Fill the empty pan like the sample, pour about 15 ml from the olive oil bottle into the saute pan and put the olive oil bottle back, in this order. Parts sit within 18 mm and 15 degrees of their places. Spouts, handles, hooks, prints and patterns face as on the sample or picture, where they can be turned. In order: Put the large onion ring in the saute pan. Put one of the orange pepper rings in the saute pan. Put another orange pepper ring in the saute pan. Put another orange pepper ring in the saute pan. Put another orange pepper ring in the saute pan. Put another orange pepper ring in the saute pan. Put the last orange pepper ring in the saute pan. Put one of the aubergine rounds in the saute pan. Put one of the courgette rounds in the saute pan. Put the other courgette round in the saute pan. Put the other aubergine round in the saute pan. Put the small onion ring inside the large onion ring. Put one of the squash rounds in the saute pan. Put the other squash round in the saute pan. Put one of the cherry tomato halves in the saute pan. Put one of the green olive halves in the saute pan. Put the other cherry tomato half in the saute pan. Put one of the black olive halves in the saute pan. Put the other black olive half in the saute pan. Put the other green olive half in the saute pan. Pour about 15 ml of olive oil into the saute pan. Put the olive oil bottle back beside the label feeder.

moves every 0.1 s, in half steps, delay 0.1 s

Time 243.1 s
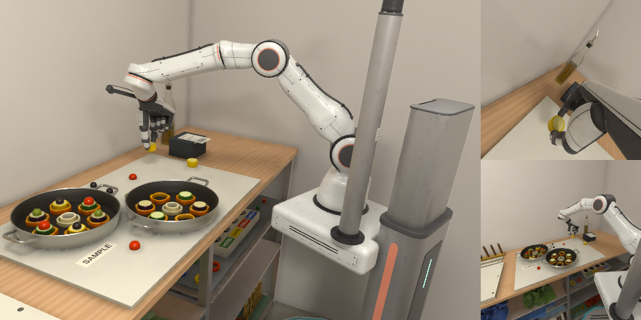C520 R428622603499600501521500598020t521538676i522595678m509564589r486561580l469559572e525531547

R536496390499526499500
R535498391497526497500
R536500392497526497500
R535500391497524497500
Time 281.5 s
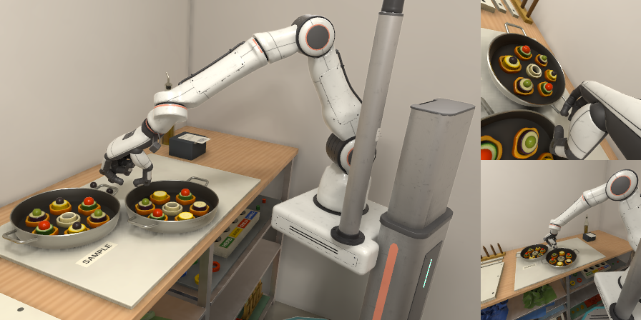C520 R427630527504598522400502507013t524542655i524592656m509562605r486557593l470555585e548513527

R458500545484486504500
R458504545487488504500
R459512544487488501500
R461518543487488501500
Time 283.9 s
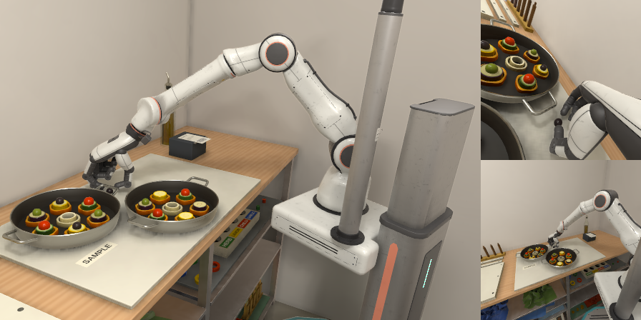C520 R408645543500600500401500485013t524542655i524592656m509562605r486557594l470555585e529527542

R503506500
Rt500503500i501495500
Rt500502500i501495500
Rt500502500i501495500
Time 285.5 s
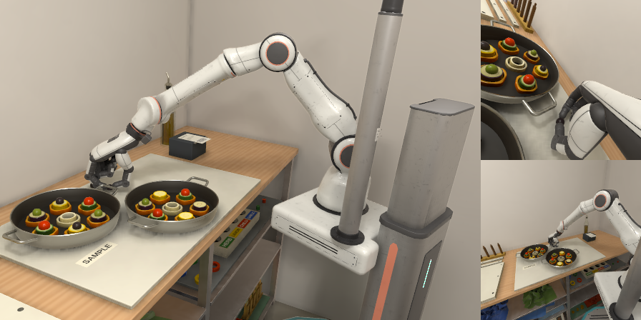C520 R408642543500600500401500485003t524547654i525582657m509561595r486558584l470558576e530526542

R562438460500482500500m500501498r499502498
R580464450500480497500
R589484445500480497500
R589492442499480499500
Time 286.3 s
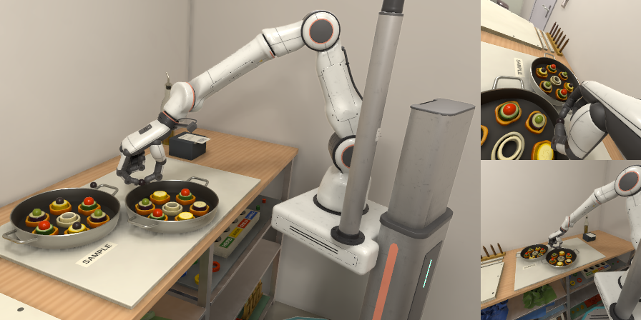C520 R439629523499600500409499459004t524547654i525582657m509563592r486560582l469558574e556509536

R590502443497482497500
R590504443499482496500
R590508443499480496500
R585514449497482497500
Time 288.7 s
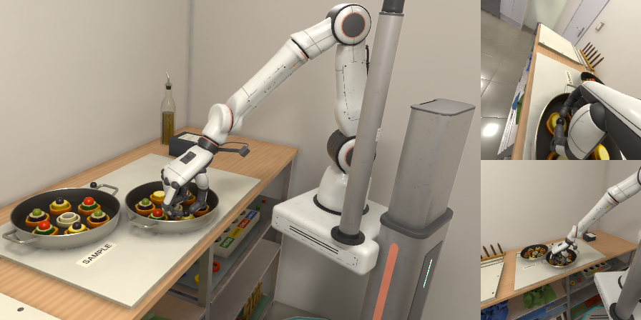C520 R473639502500600500422500438009t524543655i525586657m509562593r486559583l469558575e571505533

Rt500501500m500500508r500497505l501497504
Rm499500505r500498505l500500502
Rl501500503
R500500503m500500502r500500503
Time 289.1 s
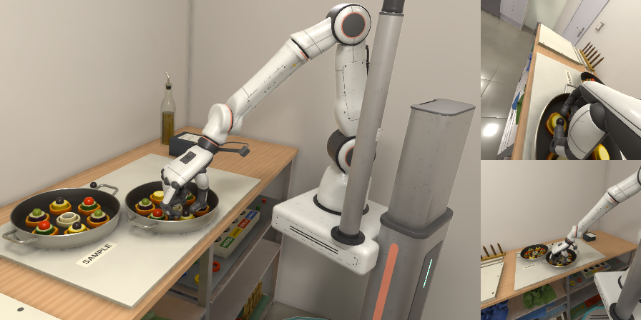C520 R473639502500600500422500438011t524543655i525590657m509562603r486556589l470554580e571505533

Rr500501502l501500503
Rr500501502
Rr500501502l500501502
hold
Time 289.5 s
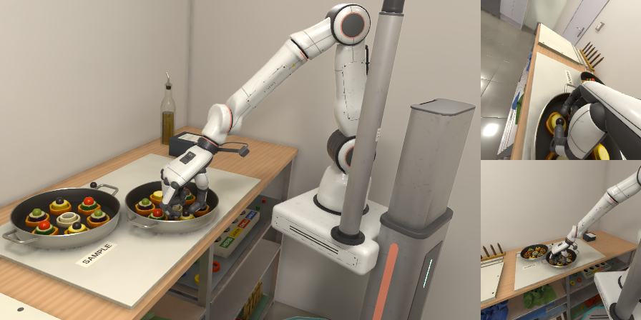C520 R473639502500600500422500438011t524543655i525590657m509561605r486556593l470555583e571505533

R500488503t500499500i500501500
R494470506
R473460518
R442462538500502500500
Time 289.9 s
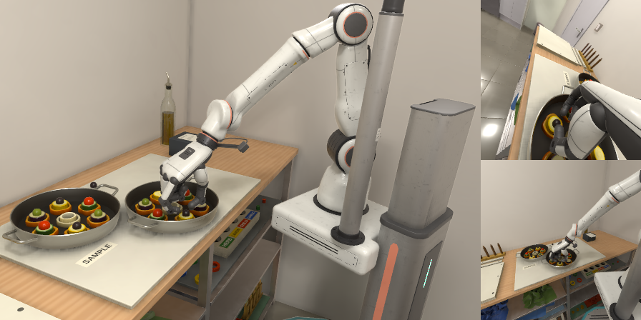C520 R471635503500600500422500438012t524543655i525591657m509561605r486557594l470555584e573505533

R418470554500504500500
R411480558500504500500
R413488560500504500500
R414492558501504501500
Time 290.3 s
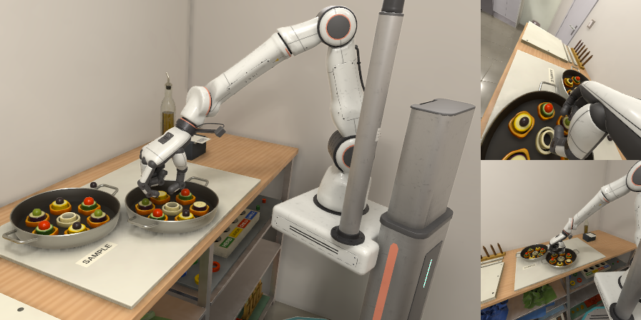C520 R453630514501600500420500440013t524542655i525591657m509562605r486557594l470555584e564507535

R413494557500504503500
R410496557500504503500
R411498558
R413498557500504503500
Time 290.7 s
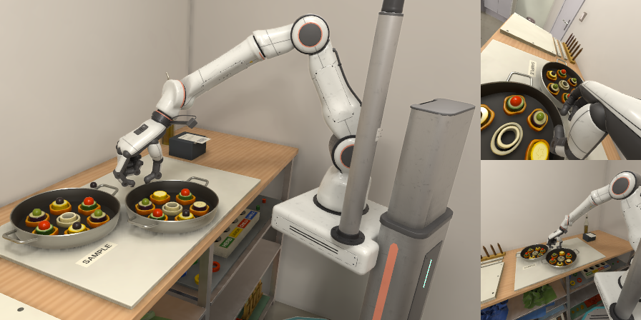C520 R436629525501600499419500441013t524542655i525591657m509562605r486557594l470555584e548513539

R413498557
R411498555501504504500
R413500554501504504500
R411504555500504503500
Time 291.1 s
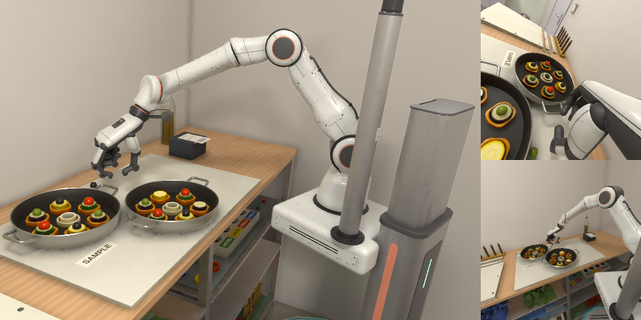C520 R416629537501600499418501443013t524542655i525591657m509562605r486557594l470555584e534523544

R414514555500504503500
R417524553501504504500
R437532538
R462534521500502503500
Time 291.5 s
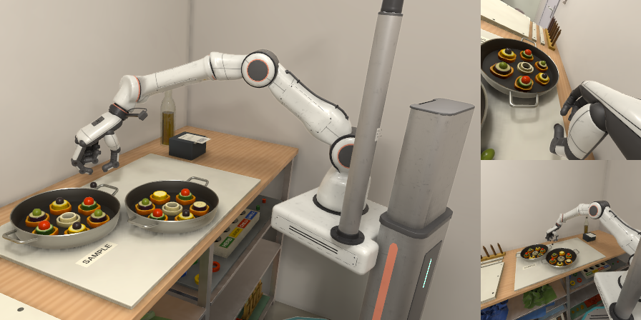C520 R395634550501600500416501446013t524542655i525591657m509562605r486557594l470555584e519540550

R484524507
R497508500
hold
hold
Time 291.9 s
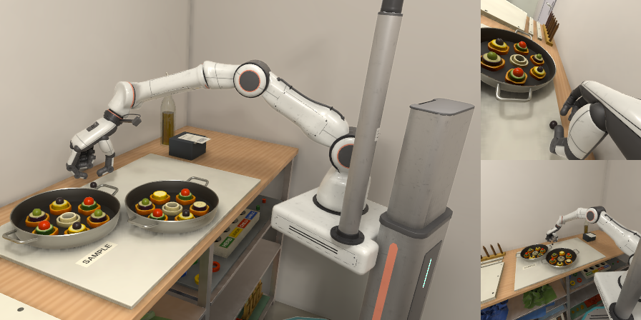C520 R392639552501600499416501446013t524542655i525591657m509562605r486557594l470555584e514548552

hold
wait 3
R504498499
hold
hold
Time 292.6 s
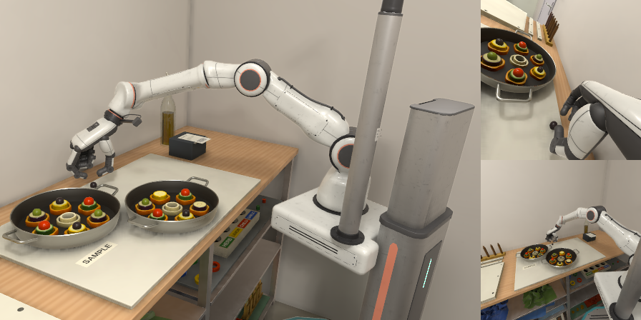C520 R392639552500600500416500446013t524542655i525591657m509562605r486557594l470555584e514547552

hold
R504516499
R506534500
R506534500
R501520501t500503500i500497500
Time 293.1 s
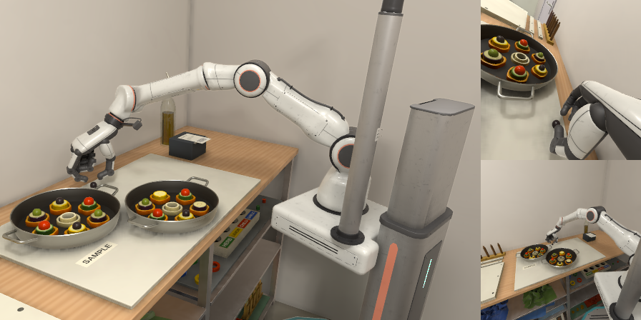C520 R392643552501600500416500446013t524542655i525591657m509562605r486557594l470555584e514548552

R503510500t500505500i500495500
R503506500i500495500
Rt500503500i500494500
Rt500502500i501494500
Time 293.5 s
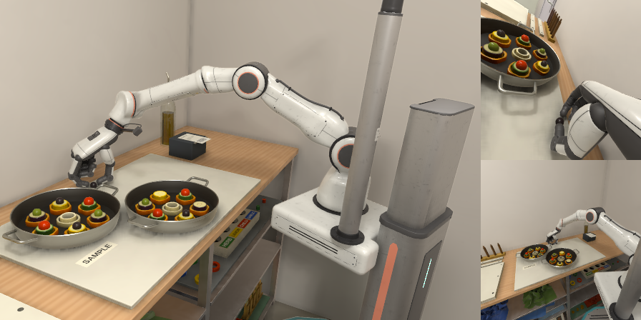C520 R392646552500600500416500446007t524546655i525588657m509561605r486557594l470555584e513550552

Rt500502500i501494500
Rt500498500i500499499
Rt500501499i500498498m500500499r500500499l500500499
Rt501503498i501497498m500500495r500500496l501501496
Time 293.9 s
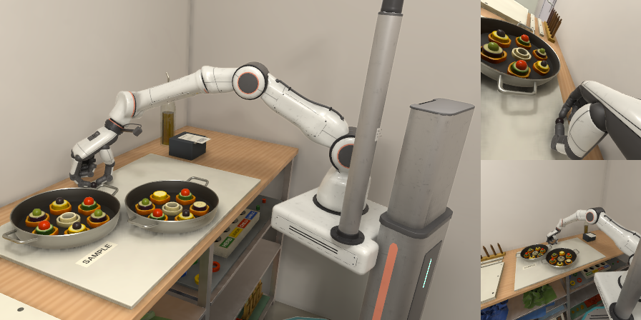C520 R392646552500600500416500446003t524547655i526583658m509561605r486557594l470555584e513550552

Rt501503498i501497498
Rt501504499i501495499m500500495r500500496l501501496
Ri500495498m500500495r500500496l501501497
Rr500500496l500501497
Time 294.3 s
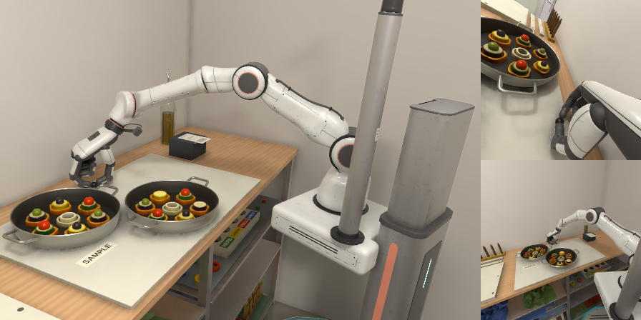C520 R392646552500600500416500446004t525547654i526583656m509562600r486557590l470556580e513550552

R504494499m500500496r500501496l500501497
R506476497t500504498m500500496r500501496l500501497
R511456497
R537436489m500501497r499501497l500501498
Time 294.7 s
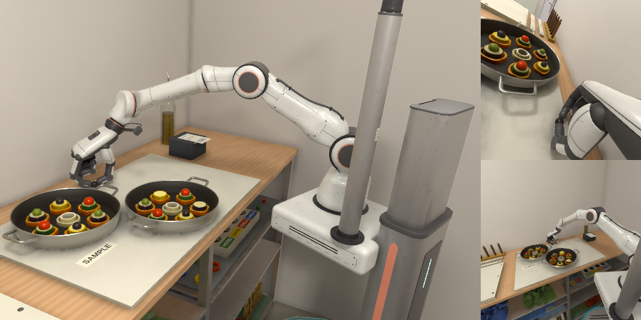C520 R392644552500600500416500446003t525547655i526582657m509562595r486557585l470558576e514549552

R565430480
R588440471m500501499r499502498
R599462469
R605480466
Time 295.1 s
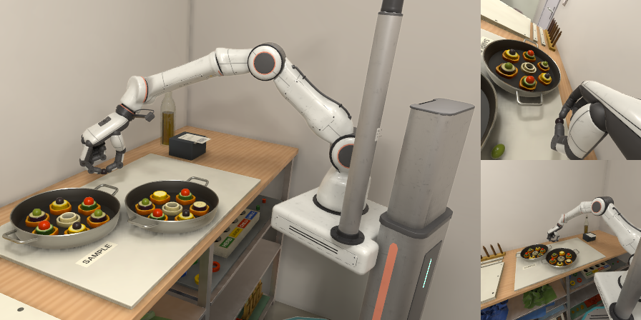C520 R404631548499600500416499446004t524547655i526582657m509563592r486558582l469559574e525532549

R606490464
R610496463500500497500
R609500464
R606506464
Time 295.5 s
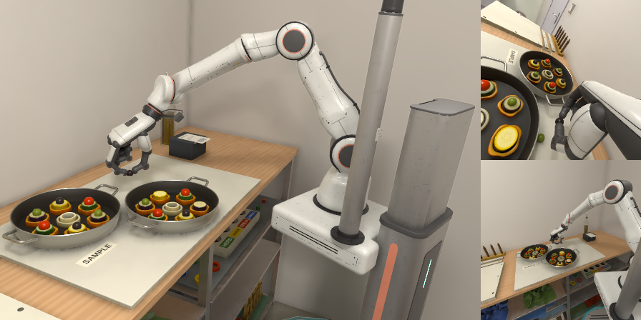C520 R427629541499600500415499447004t524547655i526582657m509563592r486559581l469559574e543517544

R597512467
R573518474
R545520486
R521514496
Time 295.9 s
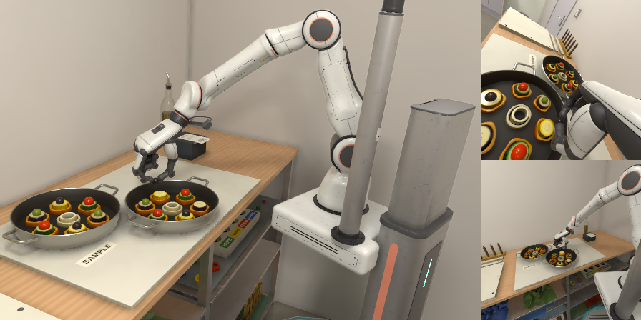C520 R445630534499600500415499447004t524547655i526582657m509563592r486559581l469559574e557509540

Rt500503499i501497499r500501500
Rt500502499i501498499m500500502r500500501l501499501
Rm500500503r500500502l501499502
R503500500i500498499m500500503r500499503l501499503
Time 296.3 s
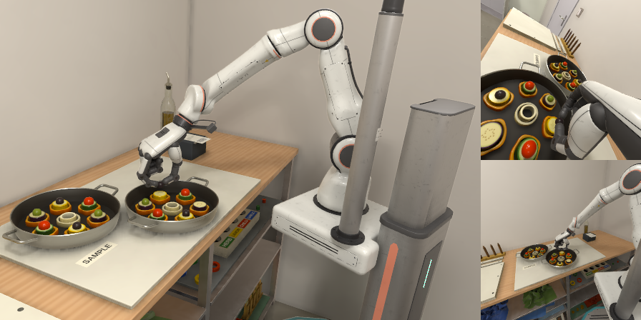C520 R449633533500600500415500447004t524547655i526582657m509563592r486560582l469559574e558509540

R500510500m500500503
R500522500
R501524501
R501518501r500500501
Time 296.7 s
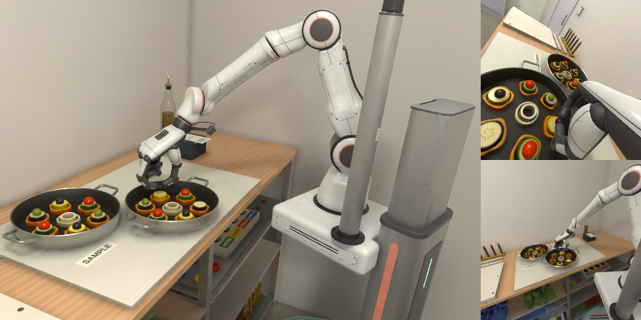C520 R449635533500600500415500447004t524547655i526582657m509563596r486559585l470557577e556510541

R501510501t500501500i500499500r500500501
R503506500t500499500i500501500m500500499r500500499
Rt500498500i500502500r500500499
Rt500497500i500502500
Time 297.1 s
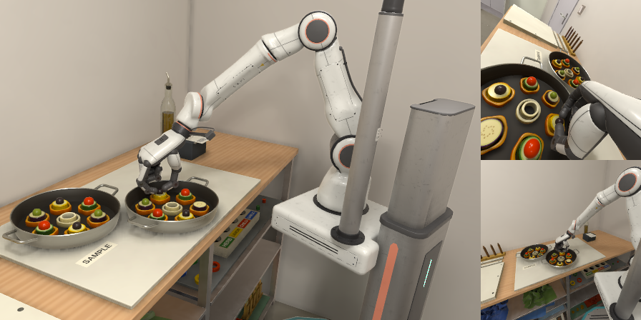C520 R449639533500600500415500447004t524547655i526582657m509563596r486559585l470557577e554511541

Rt500497500i500503500
Rt500497500i499506500m500499505r500500503l500499502
Rt500499500m499499507r500501504
Rm499500508r500501505l500499502
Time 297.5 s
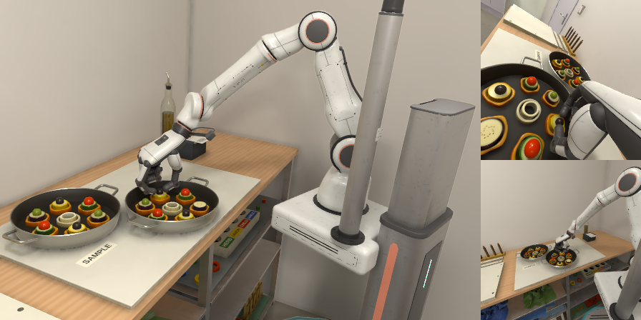C520 R449639533500600500415500447010t524543655i525588657m509562598r486559586l469557578e554511541

R501494501m500500503r500500503l500500502
R500480503496500499500t500499500i500502500m500500503r499500503l500500502
R494462506493500496500r500499502l500500502
R468454521484500490500m500500502r500499502l501500502
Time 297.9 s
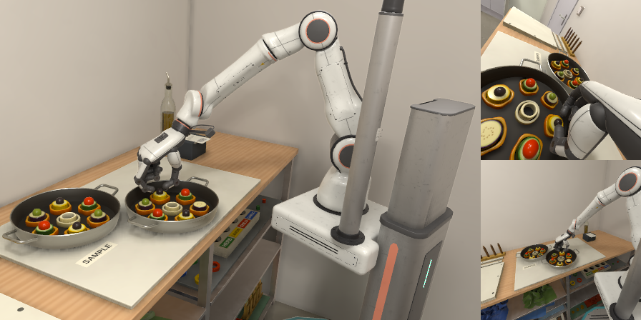C520 R448636533501600498415500447012t524543655i525591657m509561604r486559591l469556581e554510541

R441458537477500486500l501500502
R427490548474500483500i500500499r500499502l501500502
R428518547474500483500m500500501
R455536531479500487500r500499501l500499502
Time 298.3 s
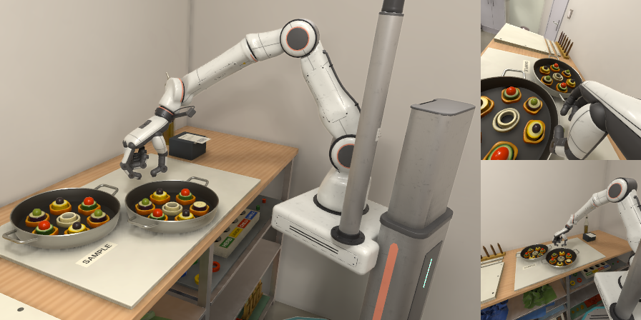C520 R436631540512598482416500446013t524542655i525592657m509562605r486558593l470556583e544517547

R483534514486500494500
R497520503493502499500
Rl501500500
hold
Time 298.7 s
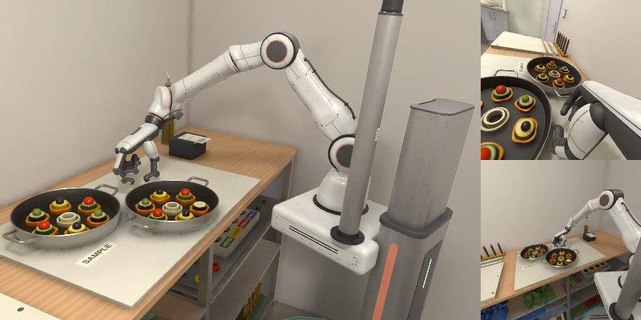C520 R431636543517595473416500446013t524542655i525592656m509561606r486557594l469555585e532527554

hold
R503524500
R503548500
R504548499
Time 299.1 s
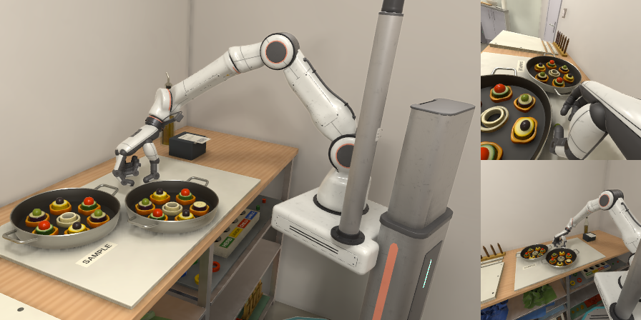C520 R431640543517595474415500447013t524542655i525592656m509561606r486557594l470555585e532527554

R503528500t500503500i500498500
R503512500t500505500i500495500
R503504500
Rt500503500i500495500
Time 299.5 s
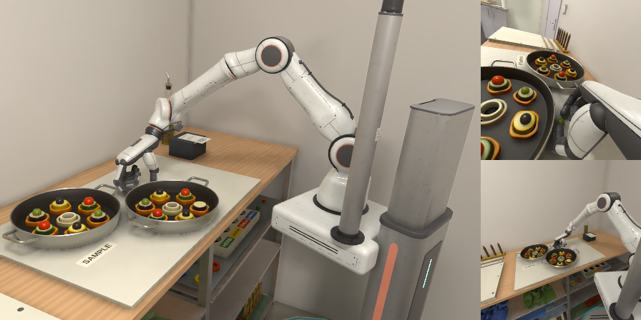C520 R431646543517595473415500447008t524545655i525589656m509561606r486557594l470555585e529530555

Rt500502500i500495500
Rt500502500
Rt500503500i501495500
Rt500499500i500499500
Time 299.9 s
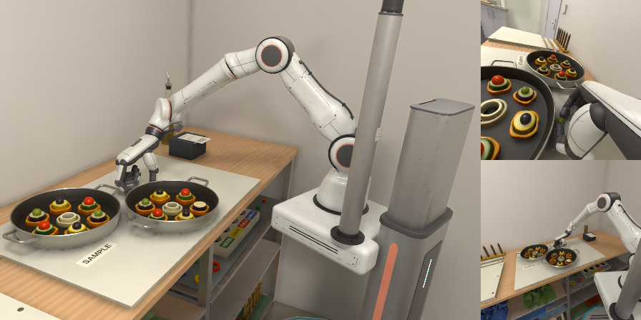C520 R431646543516595473415500447004t524548655i525585657m509561605r486557594l470555585e529530555

Rt500501498i500498498m500500498r500500498l500500499
Rt500503498i500497498m500499495r500500496l501500496
Rr500500496
Rt501504499i501496499m500500495r500500496l501501496
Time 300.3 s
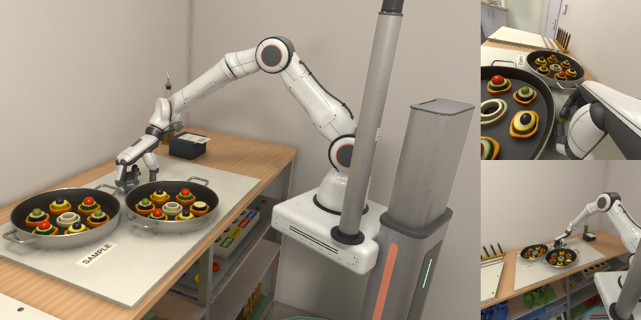C520 R431646543516595474415500447003t524547654i525584656m509561602r486557591l470555582e529530555

Rm500500495r500500496l501501496
R503494500r500500496
R503478500m500500496r500501496l500501497
R503454500500498500500m500501496r500501496l500501497
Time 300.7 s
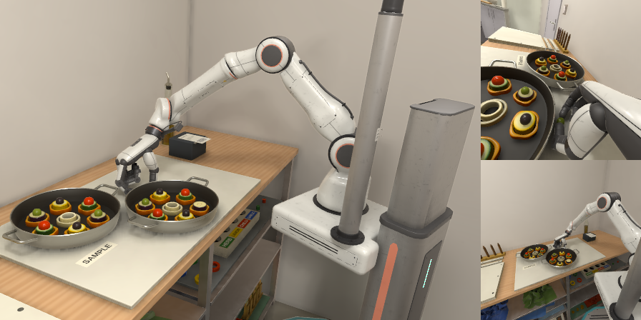C520 R431645543516595474415500447003t525548655i526583657m509561597r486557586l471556578e529530555

R504424499500490500500
R510406496500480500500m500501497r499501498l500501498
R531416483500470500500
R558440470501464499500m500501499r499502499
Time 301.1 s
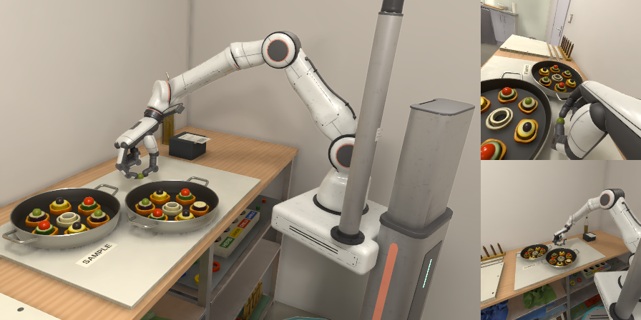C520 R433629542518595476421499438003t525548655i526583657m509562592r486558583l470558575e533526553

R579470460500464497500
R589490456500464497500
R596500452499462496500
R597500450499460496500
